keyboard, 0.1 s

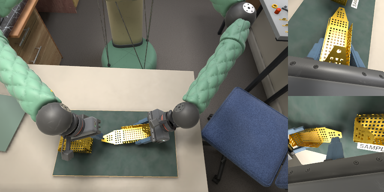R -145 653 190, 39 92 5, -91 39 -12, 0. L -6 683 210, -76 64 -11, -14 0 99, 58. Camera 723, 2 88 48, 100 -3 0

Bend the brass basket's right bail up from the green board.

R> f4 z34 L> x2
